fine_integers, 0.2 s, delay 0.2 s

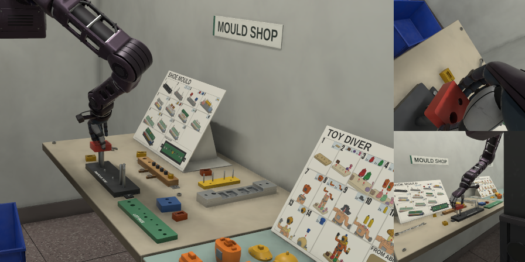R 288 -9 92, 23 1 -97, -2 100 0, 49, tips 13 9 105, 17 70 105, 3 71 106, -10 70 102, -23 67 92. Base. Camera -243 -1570 594, 48 84 -27, 87 -48 4
28794,-926,9237,-275,29085,78,4928,1297,866,10461,1734,7043,10514,334,7063,10551,-1036,6962,10241,-2326,6680,9183,0,0,0

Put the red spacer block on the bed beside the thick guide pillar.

28608,-1008,8978,-272,29082,76,3427,1333,2467,10258,1718,6160,10430,348,6576,10440,-989,6772,10236,-2314,6744,9186,-20,22,0
